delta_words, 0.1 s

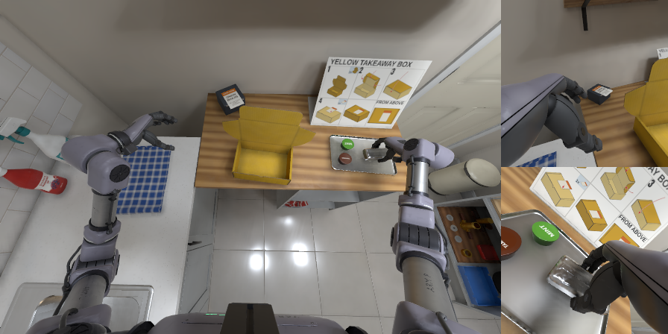R 596 705 343, 1 100 0, -4 0 100, 52, tips 15 12 124, 23 79 125, 5 79 125, -12 41 58, -27 38 53. L -268 486 308, 51 84 21, 3 23 -97, 79, tips 15 0 125, 25 -94 125, 5 -94 125, -15 -94 122, -38 -94 107. Base. Head 1 69. Camera 744, 0 93 36, 100 0 0

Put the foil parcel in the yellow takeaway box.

R left 13 up 39 near 2 tipaway 1 close 15t501512499i500495500m500494499r500501498l500501498 L right 0 open 1t500500500i500500500m500500500r500500500l500500500
